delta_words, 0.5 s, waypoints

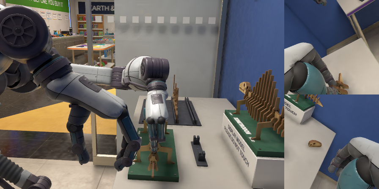R -73 241 404, 0 100 -1, 100 0 -7, 50, tips 22 23 153, 30 93 155, 6 94 154. L 43 355 665, 3 100 -4, -11 5 99, 0, tips 21 -47 153, 25 -68 155, 9 -55 79. Base. Camera 489, 0 28 96, 100 -1 0

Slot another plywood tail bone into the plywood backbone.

R right 0 open 1t500500500i500500500m500500500 L down 13 tipaway 0t501492498i501508498m500500500 B500500500
